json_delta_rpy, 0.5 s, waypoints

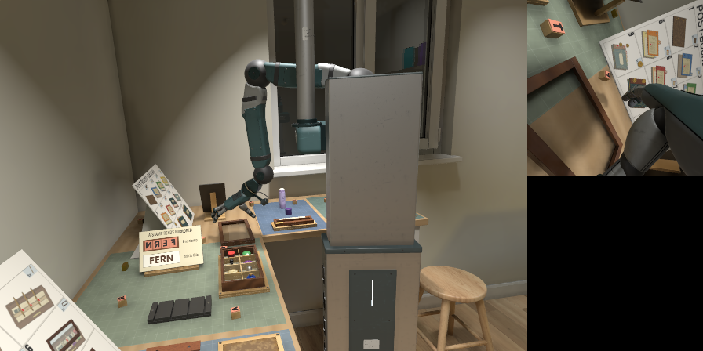R 188 459 62, 42 13 -90, -26 96 1, 96, tips 15 -32 112, 21 124 112, 4 125 113. Base. Camera -1013 220 503, 97 9 -21, 8 -100 -5

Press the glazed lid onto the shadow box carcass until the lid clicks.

{"arm": {"position": {"x": -0.5, "y": 0.2, "z": -51.5}, "thumb": {"thumb_x": 0.0, "thumb_y": -0.3, "thumb_z": 0.0}, "index": {"index_x": 0.4, "index_y": 0.0, "index_z": -0.3}, "middle": {"middle_x": -0.1, "middle_y": -0.6, "middle_z": -0.3}}}
